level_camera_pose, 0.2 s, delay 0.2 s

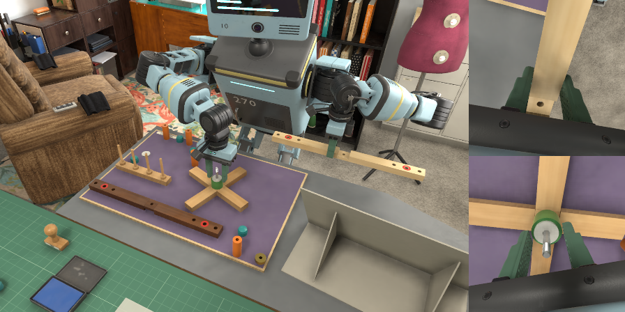R -45 728 818, 0 100 0, -91 0 42, 40. L 312 664 871, 0 100 0, 41 0 91, 33. Base. Camera 798, 1 62 78, 100 -1 0
R489682455500600500409500542040 L578666468500600500541500591033 B500500500

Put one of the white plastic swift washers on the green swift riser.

R489680454499600499409500542047 L578666468501600500541500591024
